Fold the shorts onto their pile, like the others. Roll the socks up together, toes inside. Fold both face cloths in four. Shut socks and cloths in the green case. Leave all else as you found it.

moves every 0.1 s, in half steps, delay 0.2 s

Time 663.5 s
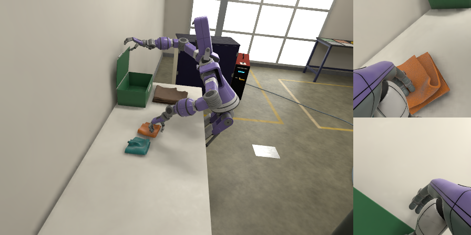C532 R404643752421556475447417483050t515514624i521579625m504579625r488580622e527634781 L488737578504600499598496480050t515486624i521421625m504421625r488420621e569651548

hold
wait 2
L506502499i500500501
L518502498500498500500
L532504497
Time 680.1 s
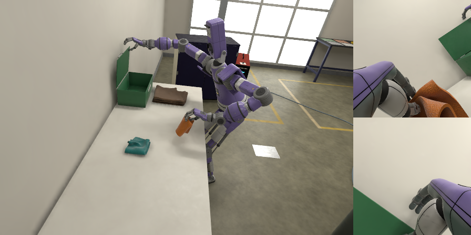C532 R404643752421556475447417483050t515514624i521579625m504579625r488580622e527633766 L536700568427567515566574487005t515463624i521443627m505444626r488451622e644640551

L433474502500516500500
L433472504500514500500
L436468505500512500500
L434464508500506498500m500513494
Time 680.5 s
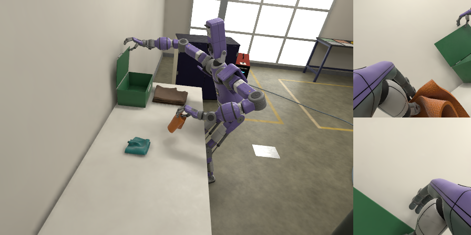C532 R404643752421556475447417483050t515514624i521579625m504579625r488580622e527633766 L522695568430567523564574479005t516463624i521443627m505445626r488452622e636646547

L441466511500492492500
L443464512499480488500
L442460516499476486500t504463481
L444460516498476488500i498525488
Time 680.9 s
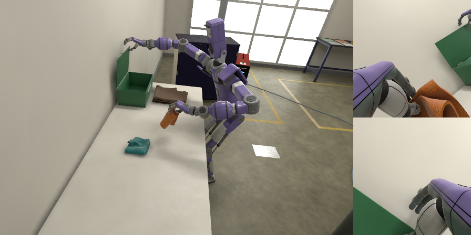C532 R404643752421556475447417483050t515514624i521579625m504579625r488580622e527633766 L508688570433570524567571479005t516464624i521443627m505445626r488452621e628653545

L446458516497476486500
L448462517497476484500e438506497
L451460521497476486500e432502498
L454460522498476488500
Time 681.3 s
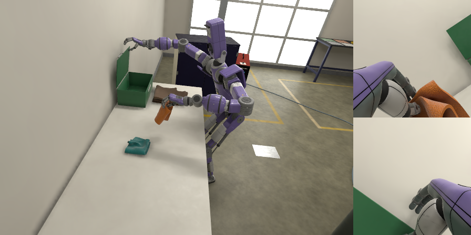C532 R404643752421556475447417483050t515514624i521579625m504579625r488580622e527633766 L497680573437577511576564490005t516464624i522443626m505445626r488452621e619655544

L456460524499476488500
L458458523499476488500i497524489
L464464522498478488500
L471470518498482490500
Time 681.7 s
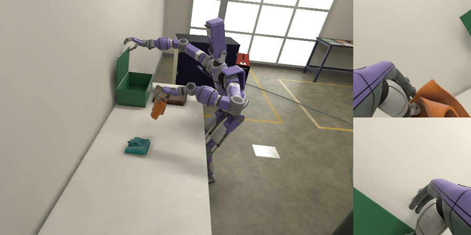C532 R404643752421556475447417483050t515514624i521579625m504579625r488580622e527633766 L487672577444583500583556504005t515464625i522444626m505445626r488452622e604656544

L478476513498486492500t505462481
L488484509499490494500
L495492505
L498498502
